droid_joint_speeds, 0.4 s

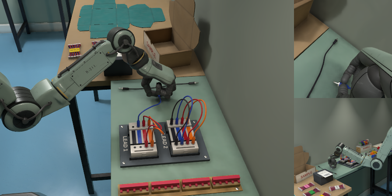R joints -28 19 98 -20 -85 27, 635 234 7, 0 -3 -100, 100 -7 0, 0, tips 22 44 129, 25 65 131, 8 52 81, -13 49 72. Torso joints 557. Base. Camera 516 -525 633, 8 77 -64, 100 -9 1

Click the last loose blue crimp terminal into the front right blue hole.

[0.00, 0.03, 0.06, 0.00, -0.09, -0.03, 1.00, 0.000, 0.000, 0.000, 0.000, 0.000, 0.000, 0.000, 0.000, 0.000, 0.000, 0.000, 0.000, 0.000, 0.000, 0.000, 0.000]
